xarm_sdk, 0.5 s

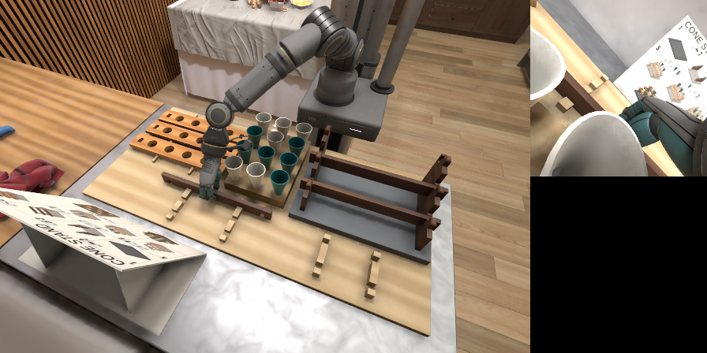R 606 -199 42, 0 0 -100, 100 0 0, 7, tips 12 30 105, 18 50 106, 3 50 105. Base. Camera 955 96 636, -59 -24 -77, -39 92 1
arm.set_servo_cartesian([606.2, -198.9, 41.7, -179.8, 0.1, 89.9])
arm.set_gripper_position(74)
arm.move_thumb(12.2, 30.3, 105.2)
arm.move_index(17.7, 49.8, 105.6)
arm.move_middle(2.6, 49.9, 105.3)
base.move(0.0, 0.0, 0.0)

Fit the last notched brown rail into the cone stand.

arm.set_servo_cartesian([595.0, -178.9, 136.2, -180.6, 0.2, 89.8])
arm.set_gripper_position(0)
arm.move_thumb(14.3, 47.6, 99.2)
arm.move_index(17.3, 42.2, 103.2)
arm.move_middle(3.6, 41.9, 102.2)
base.move(0.1, 0.0, 0.0)
